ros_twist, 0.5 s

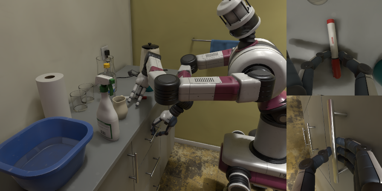R 614 171 79, 56 26 -79, 82 0 58, 6, tips 0 -12 145, 23 12 146, 0 12 146, -23 12 146. L 750 96 243, 37 5 -93, 14 -99 0, 14, tips 0 18 146, 23 -103 129, 0 -14 148, -23 -103 129. Camera 316 1086 758, 34 -84 -43, -93 -36 -2

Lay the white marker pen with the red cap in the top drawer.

right_twist: {linear: {x: -0.039, y: 0.001, z: -0.001}, angular: {x: 0.01, y: 0.02, z: 0.00}}
right_gripper: {position: 0.000}
right_thumb: {thumb_x: 0.000, thumb_y: 0.000, thumb_z: -0.001}
right_index: {index_x: 0.000, index_y: 0.003, index_z: 0.001}
right_middle: {middle_x: 0.000, middle_y: -0.011, middle_z: 0.000}
right_ring: {ring_x: 0.000, ring_y: -0.011, ring_z: 0.000}
left_twist: {linear: {x: -0.001, y: 0.000, z: 0.032}, angular: {x: 0.00, y: 0.00, z: 0.00}}
left_gripper: {position: 0.000}
left_thumb: {thumb_x: 0.000, thumb_y: -0.035, thumb_z: -0.018}
left_index: {index_x: 0.000, index_y: 0.021, index_z: 0.017}
left_middle: {middle_x: 0.000, middle_y: 0.049, middle_z: -0.030}
left_ring: {ring_x: 0.000, ring_y: 0.021, ring_z: 0.017}
